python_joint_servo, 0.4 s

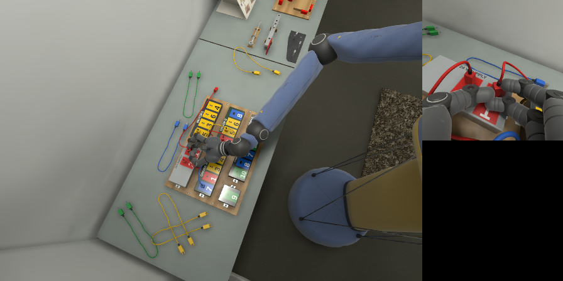R joints 37 33 -69 94 16 -60 143, 915 -136 927, 82 -7 -57, 0 -99 13, 0, tips 0 -8 158, 15 22 163, -15 -1 157. Torso joints 937. Base. Camera 749 168 2005, 6 -32 -95, -100 -5 -5
arm.servo_j([0.639, 0.577, -1.196, 1.647, 0.272, -1.052, 2.490])
arm.gripper.move(0.000)
arm.move_thumb(0.000, -0.008, 0.158)
arm.move_index(0.015, 0.022, 0.163)
arm.move_middle(-0.015, -0.001, 0.157)
torso.move(0.937)
base.move(0.000, 0.000, 0.000)

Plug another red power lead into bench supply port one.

arm.servo_j([0.633, 0.572, -1.197, 1.633, 0.268, -1.042, 2.492])
arm.move_thumb(0.000, 0.009, 0.146)
arm.move_index(0.015, 0.000, 0.151)
arm.move_middle(-0.015, -0.010, 0.151)
